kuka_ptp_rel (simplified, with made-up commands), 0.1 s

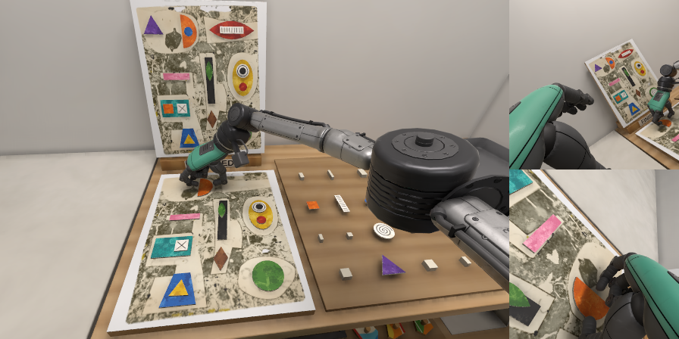R joints 98 8 -100 43 126 -55 -68, 661 28 23, 17 -1 -98, 5 100 0, 22, tips 17 20 107, 17 71 108, 6 43 69, -10 41 61, -22 40 55. L joints 121 129 -80 130 137 -51 -24, 356 363 303, 49 -45 -75, -73 26 -64, 96, tips 15 12 123, 21 -106 124, 4 -106 125, -13 -107 122, -28 -104 102. Torso joints 209. Base. Head -9 26. Camera 166 -14 423, 80 -14 -58, -15 -99 3

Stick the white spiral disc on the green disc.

R: PTP_REL {A1 1.22, A2 4.20, A3 -0.77, A4 5.71, A5 -0.47, A6 0.73, A7 2.38}
R: GRIP(30.7)
R: SET_thumb({thumb_x 0.0, thumb_y -1.5, thumb_z 0.5})
R: SET_index({index_x 0.0, index_y 1.5, index_z 0.5})
R: SET_middle({middle_x 0.0, middle_y 0.0, middle_z 1.6})
R: SET_little({little_x 0.5, little_y -0.5, little_z 1.1})
L: PTP_REL {A1 -0.05, A2 -0.06, A3 0.06, A4 0.06, A5 -0.06, A6 0.07, A7 0.11}
